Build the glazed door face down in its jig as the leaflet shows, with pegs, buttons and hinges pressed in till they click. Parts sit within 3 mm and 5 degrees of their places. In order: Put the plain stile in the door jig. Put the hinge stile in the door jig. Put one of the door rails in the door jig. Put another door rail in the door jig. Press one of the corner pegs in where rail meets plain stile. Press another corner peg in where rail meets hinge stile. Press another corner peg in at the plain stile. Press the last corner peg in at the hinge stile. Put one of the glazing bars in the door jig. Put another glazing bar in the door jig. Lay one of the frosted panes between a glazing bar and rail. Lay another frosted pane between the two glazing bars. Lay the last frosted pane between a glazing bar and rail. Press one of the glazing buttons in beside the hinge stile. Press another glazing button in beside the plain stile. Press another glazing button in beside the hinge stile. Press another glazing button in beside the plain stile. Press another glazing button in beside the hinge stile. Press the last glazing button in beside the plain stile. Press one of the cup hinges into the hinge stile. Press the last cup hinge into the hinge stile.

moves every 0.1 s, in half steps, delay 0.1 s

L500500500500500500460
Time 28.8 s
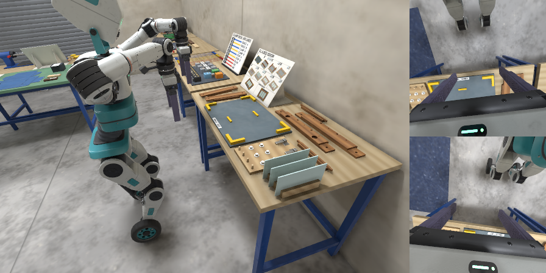C535 R459604446500600500470500595128e422540380 L467597529500600500470500595128e418537585

R501502497500508500500 L497504506500494500460
R501504493500520500500 L491510516500484500460
R502508487500536500500 L484518529500468500500
R504512482500552500500 L477524545500450500500
R505516477500568500500 L467534561500434500460
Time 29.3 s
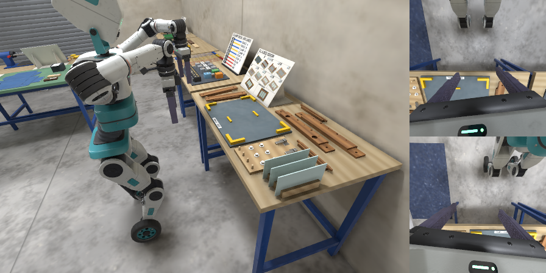C535 R459606443500600500496500600128e421542378 L463601535500600500448500585088e414537592

R505520472500580500500 L459542575500420500480e452498567
R506520469500588500500 L454548582498410501500e444498569
R505520468500590500500 L453548585498406501500e441504567
R505522468498592501500 L454550587501406502500e439508563
R507522467497592499500 L453550585501406502500e438510557
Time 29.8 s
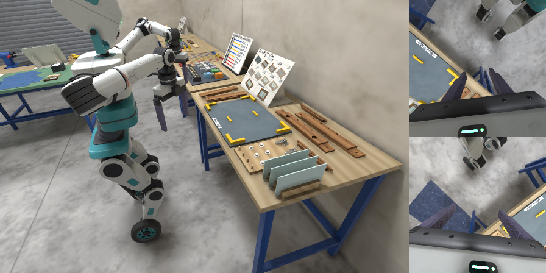C535 R461612435499600501571500571128e417550374 L451614557501600500402501518068e399538611

R507520467497592499500 L453550585500406500500e435516556
R505522468500592500500e485532485 L453548585500406500500e432518551
R505522468500590500500e475502491 L454548587501406502500e432522546
R505522468500590500500e467474498 L454548587501406502500
R505520468497592499500e470472498 L454550587500406500500e427550546
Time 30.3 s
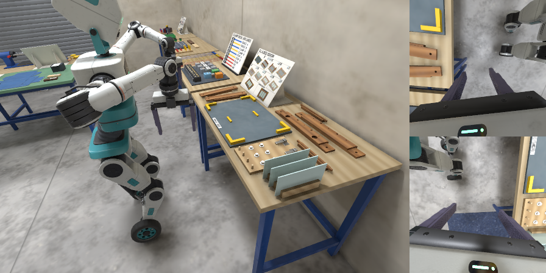C535 R463617427500600501600500500128e413556371 L440626579500600500419500442068e384542623

R505520468497592499500e475478500 L453550585500406500500e426572547
R507522467500590500500 L455550584501408502500e424576539
R507520467500590500500 L455548584501408502500e426570527
R504518470500582500500 L460544577503416501500e432552517
R504516475499570498500 L465538565503430501500
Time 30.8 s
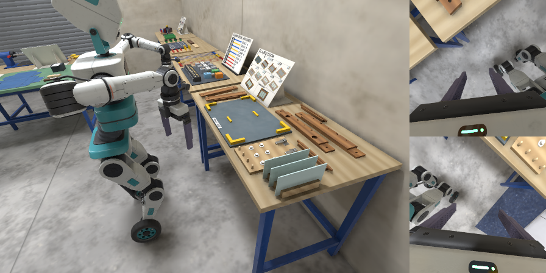C535 R464623417500600500559501420128e405547371 L426641604500600499501499400068e359562635

R506514481499556498500 L473528547501448502500
R504510486500540500500 L481518533500464500500
R501504490500522500500 L490510519502480499500
R500502496500508500500
R500500500 L500500500
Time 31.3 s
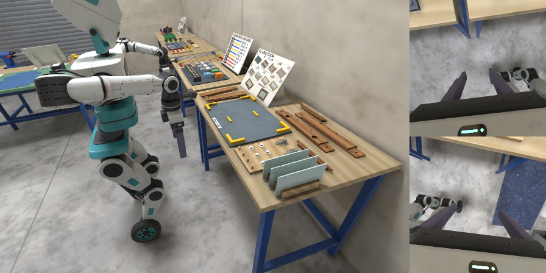C535 R465625414500600500530500405128e403544372 L422645612501600500531500405068e351567635

hold
hold
hold
Re502516495
Re503542485
Re507554483
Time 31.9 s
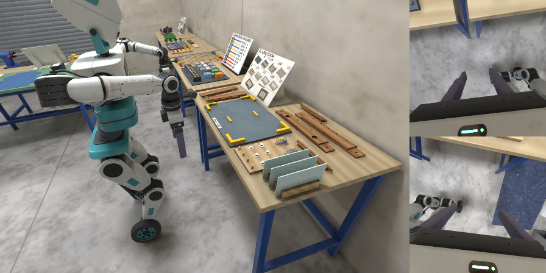C535 R465625414500600500531500405128e404548371 L422646612500600500530500405068e351567635

Re508552486
Re508548489
Re507542492
Re508540493
Re506536494
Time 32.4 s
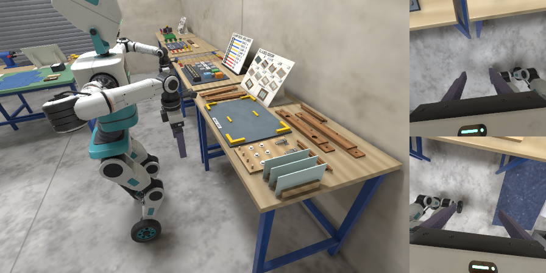C535 R465625414500600500531500405128e405561368 L422645612500600500530500405068e351567635

Re508530498
Re505526497
Re506522499
Re506522499
hold
